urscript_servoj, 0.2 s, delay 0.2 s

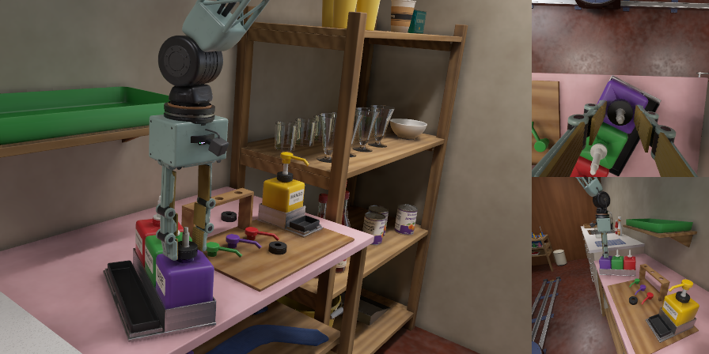R joints -14 46 97 0 37 20, 825 194 166, 0 0 -100, 11 99 0, 55. Torso joints 206. Base. Camera 158 827 580, 58 -76 -29, -78 -62 7
servoj([-0.2384, 0.8031, 1.6916, 0.0038, 0.6451, 0.3466])
rq_move(176)
set_torso([0.206])
set_base([0.000, 0.000, 0.0000])

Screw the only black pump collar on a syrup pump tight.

servoj([-0.2380, 0.8037, 1.6899, 0.0055, 0.6480, -0.3113])
set_base([0.000, 0.000, -0.0002])
